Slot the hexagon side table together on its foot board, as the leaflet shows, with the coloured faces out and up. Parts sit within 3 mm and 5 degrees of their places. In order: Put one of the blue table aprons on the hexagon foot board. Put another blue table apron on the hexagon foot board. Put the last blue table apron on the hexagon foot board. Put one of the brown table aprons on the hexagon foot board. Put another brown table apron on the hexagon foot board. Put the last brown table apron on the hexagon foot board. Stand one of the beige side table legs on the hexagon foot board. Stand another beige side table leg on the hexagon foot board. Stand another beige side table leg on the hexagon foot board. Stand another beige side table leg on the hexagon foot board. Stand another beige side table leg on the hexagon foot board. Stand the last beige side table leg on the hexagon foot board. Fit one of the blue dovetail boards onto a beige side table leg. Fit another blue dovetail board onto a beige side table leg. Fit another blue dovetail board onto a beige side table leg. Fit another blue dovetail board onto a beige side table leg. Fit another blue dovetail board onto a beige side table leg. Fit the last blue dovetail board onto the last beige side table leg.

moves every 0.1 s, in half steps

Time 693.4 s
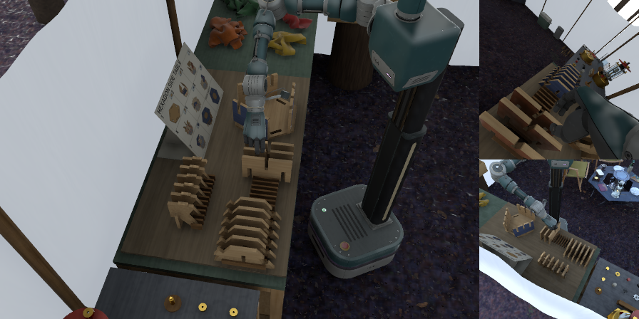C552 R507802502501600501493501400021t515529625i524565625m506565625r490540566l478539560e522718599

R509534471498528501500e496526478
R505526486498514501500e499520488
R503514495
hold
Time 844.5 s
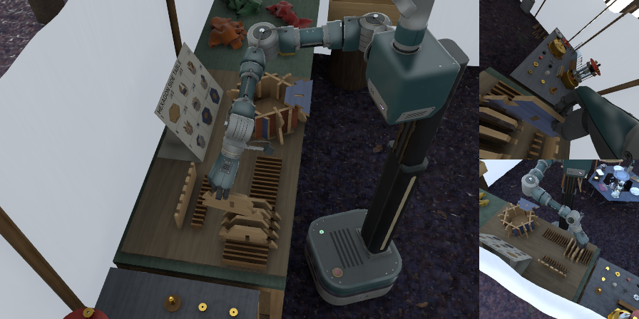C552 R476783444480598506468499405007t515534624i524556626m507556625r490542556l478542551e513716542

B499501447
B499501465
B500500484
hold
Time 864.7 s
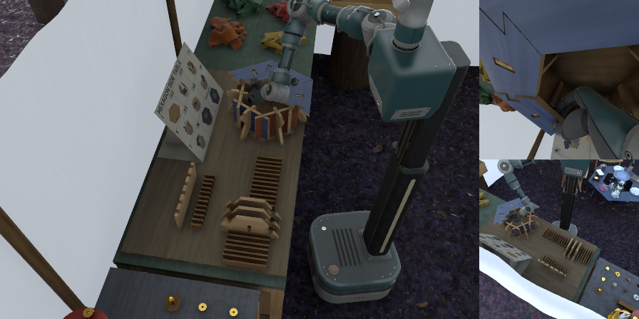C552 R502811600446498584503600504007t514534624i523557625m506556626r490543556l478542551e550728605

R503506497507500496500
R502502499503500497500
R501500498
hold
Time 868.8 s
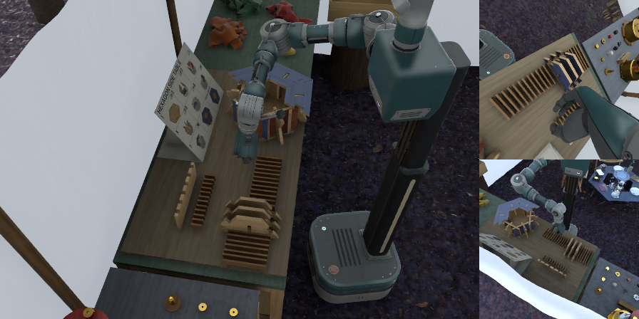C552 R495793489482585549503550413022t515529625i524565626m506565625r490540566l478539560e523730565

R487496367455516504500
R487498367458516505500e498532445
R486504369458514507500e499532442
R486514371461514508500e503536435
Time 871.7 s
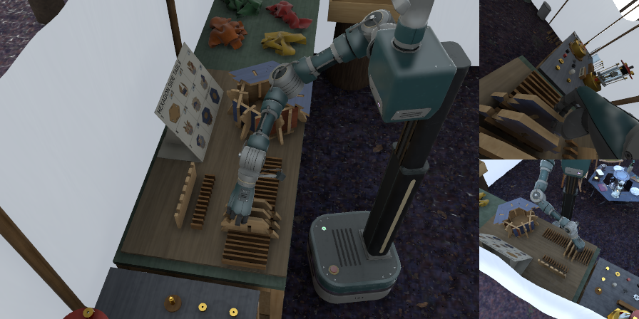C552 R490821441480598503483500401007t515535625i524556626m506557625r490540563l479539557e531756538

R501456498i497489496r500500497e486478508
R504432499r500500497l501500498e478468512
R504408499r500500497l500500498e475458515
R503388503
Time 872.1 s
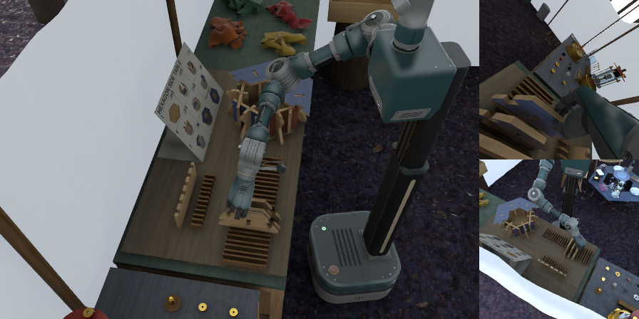C552 R490809441480598503483500401007t515535625i524556626m506557625r490540560l479539554e528750540

R503376512r500501497l500501498
R504388538506496500500
R504416576515488500500
R504452609527478499500r499501499l500501499
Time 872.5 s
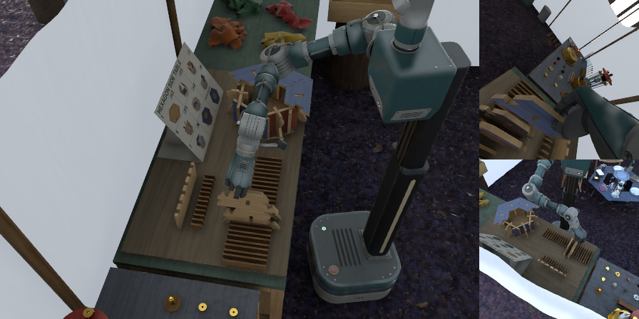C552 R490787448479598506486503401007t515535625i524556626m506557625r491541557l479540552e523740548

R505482627535472501500
R508498630543466505500e499454565
R508506630548462508500r500501499l500501499e502454562
R509506628551458511500e505456557
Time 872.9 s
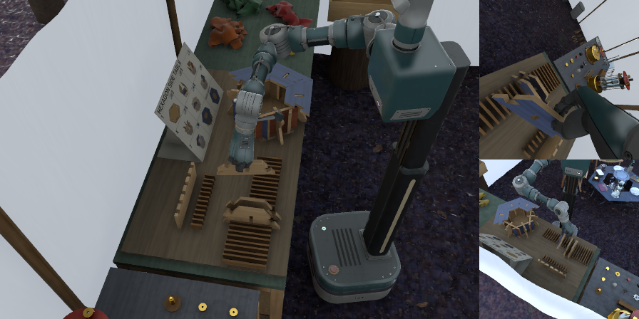C552 R490785475472592526507529405007t515535625i524556626m506557625r490542556l478541551e523731563

R510508630554456515500e509460556
R510508632553454521500e514462558
R511510634552452525500e519462563
R511510636551452530500e530472575
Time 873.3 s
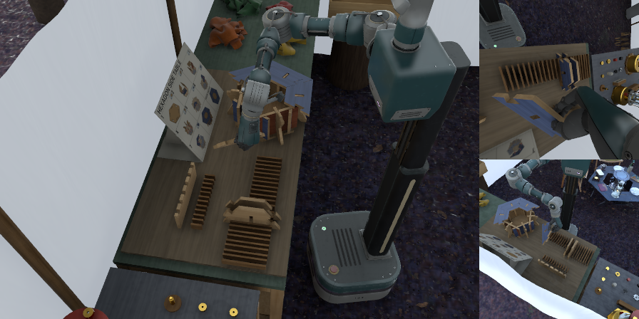C552 R491785502449574543527562427007t515535625i524556626m506557625r490542556l478542551e526723575

R511510636549452535500e540476580
R511510636543452538500
R512510638539454539500
R512510638534456541500
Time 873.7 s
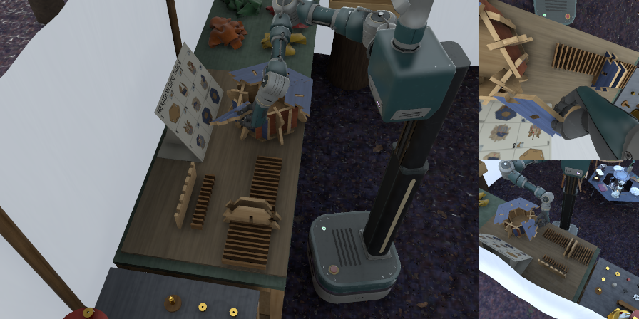C552 R491786530419544539527587459007t515535625i524556626m506557625r490542556l478542551e537719594

R510508638529456540500
R508506639525458539500
R506506639518460537500t501518493r500501500
R507512635512464530500
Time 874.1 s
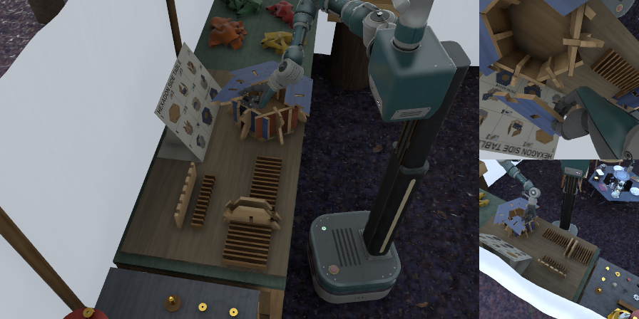C552 R492787557403515518511597480007t515535624i524556626m506557625r490542556l478542551e564718616

R506522629509468516500
R505536604504474507500
R502548568501484502500
R502548531
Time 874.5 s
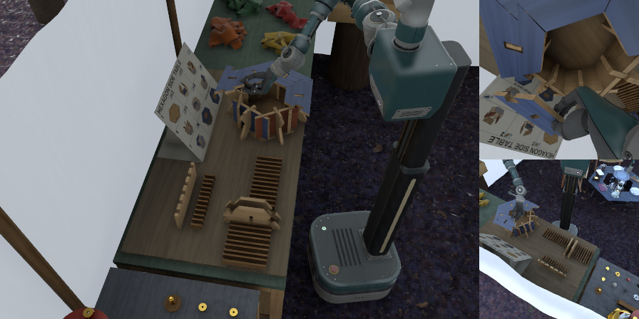C552 R493793578400507500507599484007t515535624i524556626m506557625r490543556l478542551e584714623

R500534508
R502516499
hold
R503498497
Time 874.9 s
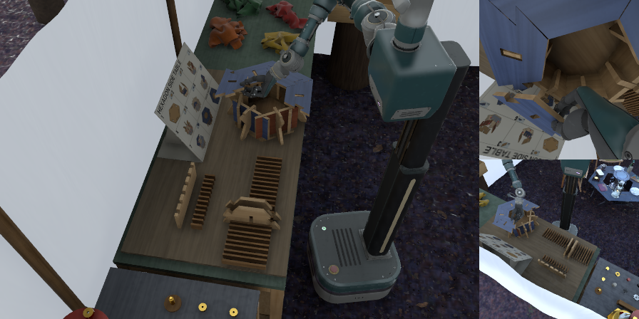C552 R492798580400507500507598484007t515535624i524556626m506557625r490543556l478542551e582716623

hold
hold
hold
hold
R501496498
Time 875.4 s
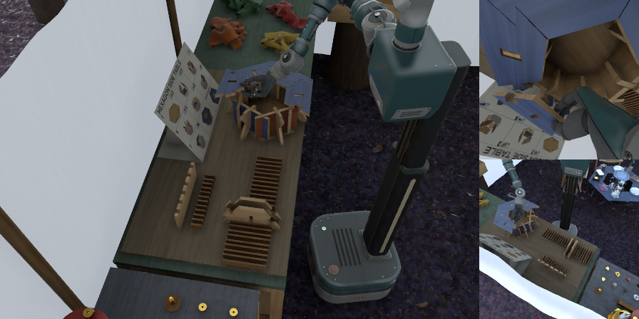C552 R492798580400507500507598484007t515535624i524556626m506557625r490543556l478542551e582716622

hold
hold
hold
R498506501500500494500
R496512501499500488500
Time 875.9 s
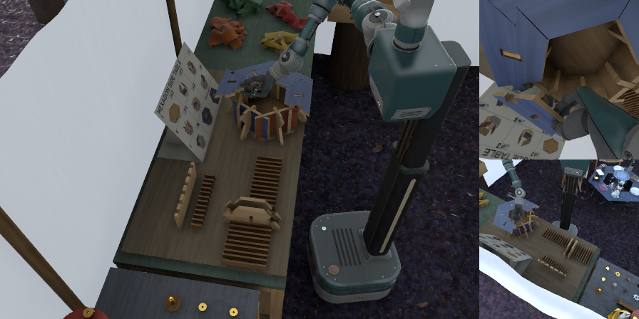C552 R492799580401510500510598484007t515535624i524556626m506557625r490543556l478542551e581716622

R496516501497500490500
R499518498
R503520497
R505518497e484502496
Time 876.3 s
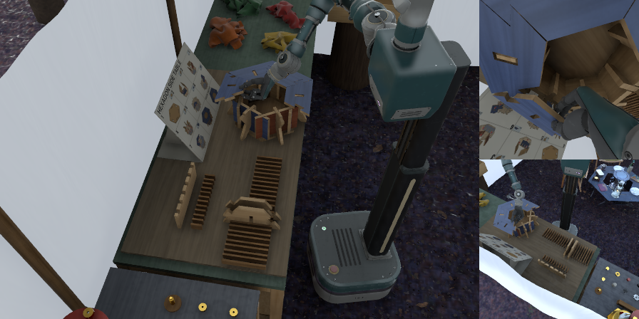C552 R491803580401513500513598483007t515535624i524556626m506557625r490543556l478542551e579717622

R508512498t500518494m500493497
R511506495
R513502494
R510500497
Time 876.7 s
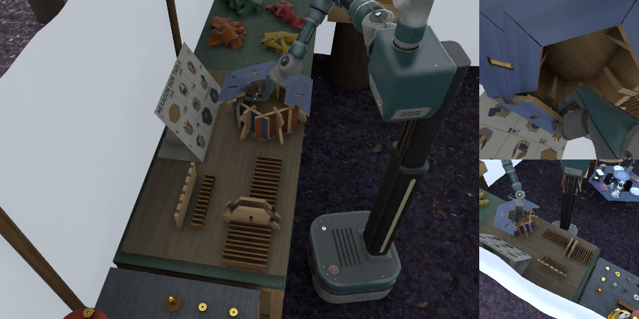C552 R493805579401513500513598483007t514534624i524556626m506557625r490543556l478542551e578717621

R506498500
R507498502
R508498500
R508500500
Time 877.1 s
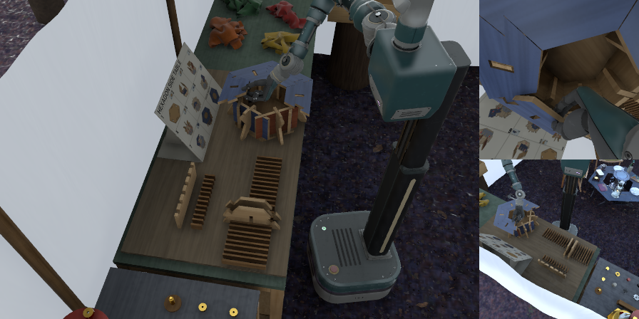C552 R494805580401513500513598483007t514534624i524556626m506557625r490543556l478542551e579716622

R504506499505500505500
R501512498509500510500
R501520496516498514500
R501524496521498515500
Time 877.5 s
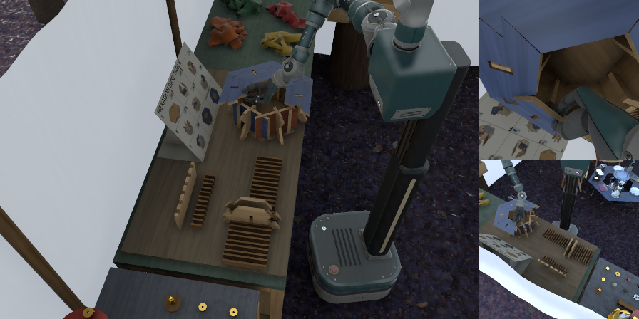C552 R494808580400506499506599491007t514534624i524556626m506557625r490543556l478542551e576719621

R503520495518498514500
R503514497513498509500t502519494
R504512499510500506500
R504512499510500506500
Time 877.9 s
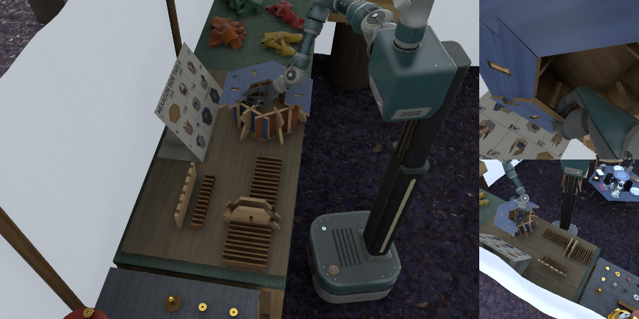C552 R494811580400501499501600500007t514534625i524556626m506557625r490543556l478542551e572723619

hold
hold
hold
Rt501514496i499492497m500495498
Rt500505499i500497499m500498499
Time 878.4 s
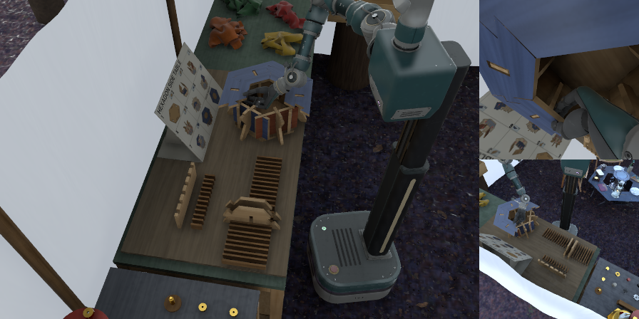C552 R495812580400499499499600501007t515534625i524556626m506557625r490543556l478542551e571724618

R508498498500500494500t500499500i500501500m500501500
R517496495499500488500t500499500i499501500
R531490494496500478500t500498500i499502500m500502500
R540482494495500472500t500498500i499502500m500502500
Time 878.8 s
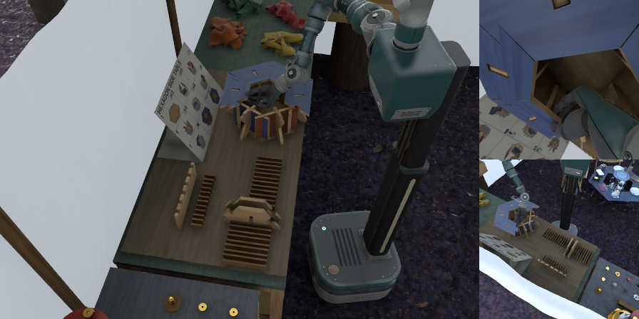C552 R498811579401510499510600500012t514532625i523559626m506559626r490543556l478542551e574721619

R533460493496500478500t500495499i500507499m500505499r500499501l500499501
R518438489499500488500t500495500i500509499m500507500r500500503
R500420463499508490500t500497499i500507499m500506500r500499504l501498505
R493418429498516484500t501500500i500501500m500502500r500497504l501499504
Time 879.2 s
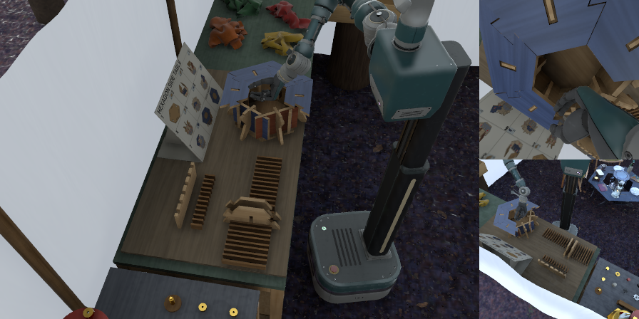C552 R501799575402521502521598497024t514527624i523567625m506566625r490542560l479540554e581715622

R489442389496526478500r500498505
R489470364495534474500t500501500m500499500r500499505l500500502e348514435
R487490352492542471500t500501500e321516405
R485494351488548470500l500500502
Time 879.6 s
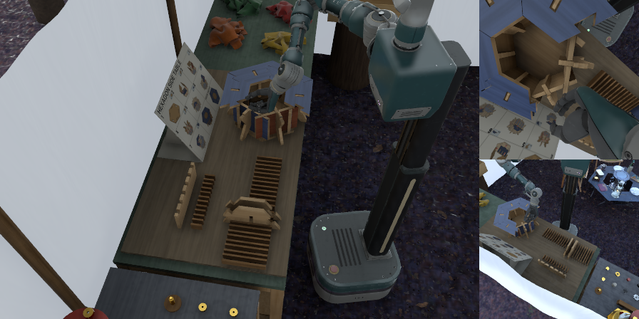C552 R499794549411539523536592486022t515528625i523565626m506565625r490540565l478540557e556717611

R487496352482552470500r500500501l500500502
R490494354476552471500
R490494356470552473500l500500501
R488494356464554474500
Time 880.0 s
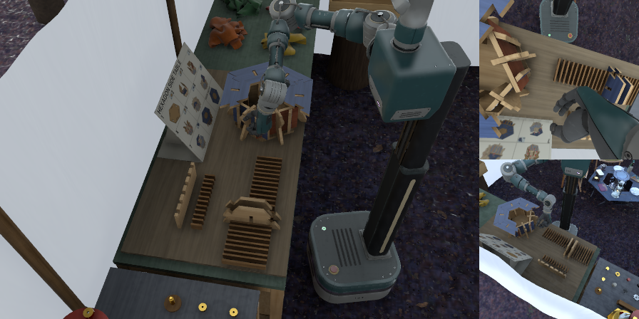C552 R497794521433560544543579457022t515529625i523565626m506565625r490540566l478540559e532722587

R486492357458554474500l501500501e453522409
R485494359454554475500
R484492362451554478500
R484496363449552480500
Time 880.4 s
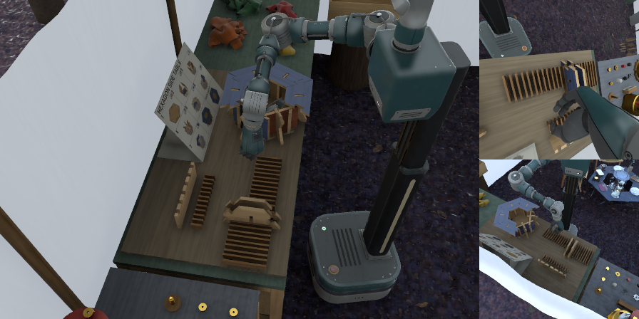C552 R495793493463583541530553421022t515529625i523565626m506565625r490540566l479540559e524727570

R485496365448550485500l500499500
R487500365448548491500
R487512367451546496500e502548446
R489530373455542502500e508554444
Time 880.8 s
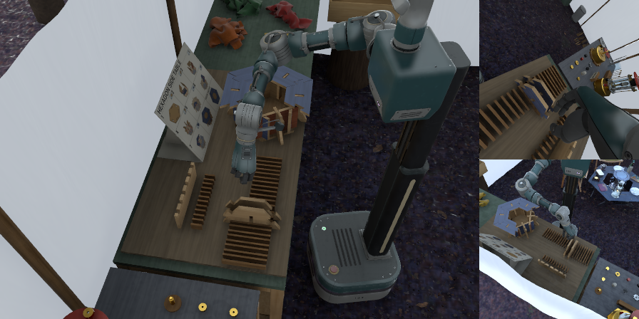C552 R493795465480596520503521402022t515529625i523565626m506565625r490540566l479539559e524736558

R490560395460538505500e519566454
R495582421466532505500
R499580457477520506500
R500560484487510506500
